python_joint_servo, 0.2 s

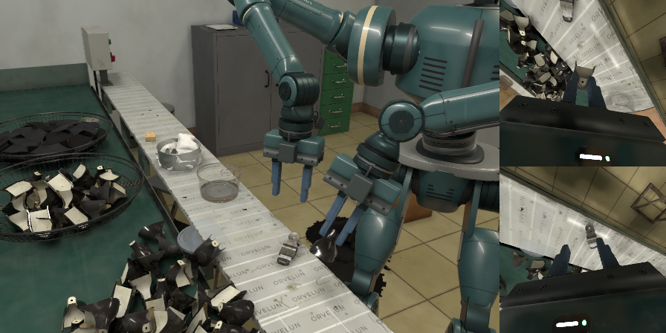R joints -43 128 24 127 -87 51 -123, 373 -275 867, 9 1 -100, -3 100 0, 50. L joints 99 -3 -110 76 -90 51 -97, 504 -146 887, 28 -32 -91, 4 95 -32, 19. Torso joints 341. Camera 1084 -10 1278, -81 -41 -42, -45 89 1
right.servo_j([-0.756, 2.237, 0.418, 2.209, -1.512, 0.889, -2.143])
right.gripper.move(0.050)
left.servo_j([1.732, -0.050, -1.915, 1.333, -1.566, 0.893, -1.701])
left.gripper.move(0.019)
torso.move(0.341)

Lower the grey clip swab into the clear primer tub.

right.servo_j([-0.917, 2.336, 0.454, 2.140, -1.616, 0.777, -2.034])
left.servo_j([1.745, -0.017, -1.919, 1.373, -1.607, 0.851, -1.745])
left.gripper.move(0.000)
